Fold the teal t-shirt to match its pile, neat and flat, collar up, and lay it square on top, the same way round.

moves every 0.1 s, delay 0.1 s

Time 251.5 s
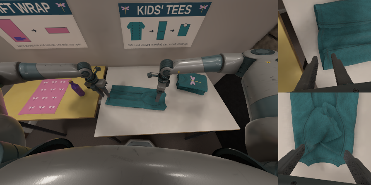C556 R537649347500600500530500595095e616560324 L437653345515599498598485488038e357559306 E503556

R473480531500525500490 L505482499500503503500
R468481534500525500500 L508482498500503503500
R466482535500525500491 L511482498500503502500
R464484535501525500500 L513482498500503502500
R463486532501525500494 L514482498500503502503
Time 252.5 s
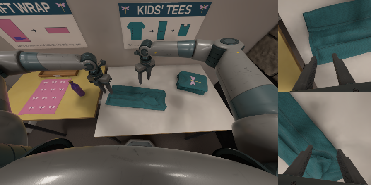C556 R510637370501600500584500554060e588556336 L446640345509600499597491479041e364552313 E503556

R465493510501521499495 L524484496500503502500
R464494509501521499500 L525484496500503502500
R464494509501521499496 L524486496500503502500
R463495509501522499500 L518490497
R462495509501522499496 L511494498
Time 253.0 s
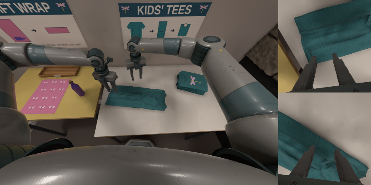C556 R495635375502600500597498526051e572556339 L455634343506600498597494475041e371548320 E503556

R462495509501521499500
R461495508501521499497
R461496508501521499500
R460497508501521499500
R460498508501521499500
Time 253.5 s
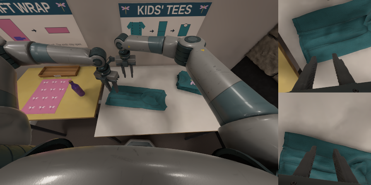C556 R479634379504600499600496496044e554556340 L457633343505600498597494475041e374548322 E503556

R462498508501520499500
R473498505501515499500
R485498502501508500497
R496498500501503500500
hold
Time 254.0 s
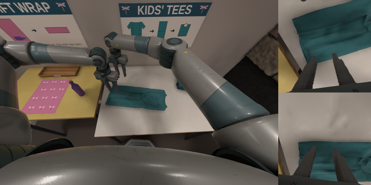C556 R467633381505600498597495475041e536556337 L457633343505600498597494475041e374548322 E503556

hold
hold
hold
hold
hold
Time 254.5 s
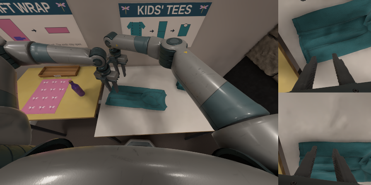C556 R467633381505600499597495474041e536556337 L457633343505600498597494475041e374548322 E503556

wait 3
R502499499
hold
hold
B500500505
B500500519
B500500537
B500500548
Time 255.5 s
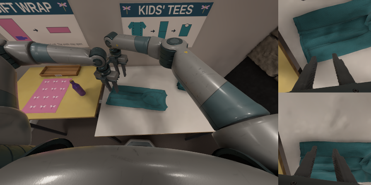C556 R467633382505600499597495474041e535556337 L457633343505600498597495475041e373548322 E503556

B500500547
B500500534
hold
hold
hold
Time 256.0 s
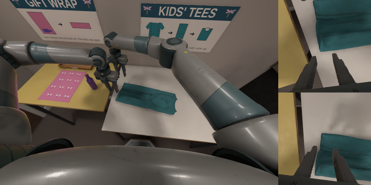C556 R468633382506600499597494475041e537556337 L458633343506600498597494475041e375548323 E503556

hold
hold
R500499498
R501502499e497505499 L501502499e501504501
R503509499e498513499 L503509499e501512502
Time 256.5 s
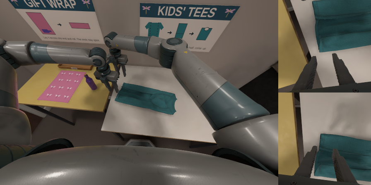C556 R467633381505600499597495475041e536556337 L457633343505600498597494475041e374548322 E503556

R502519499e496520499 L503519499e502520501
R502527499e496528499 L501528499e501528501
R501532499e496532499 L500532499e500532500
R501531499e496533499 L500531499e500532500
R501525498e497529499 L501525499e500529501
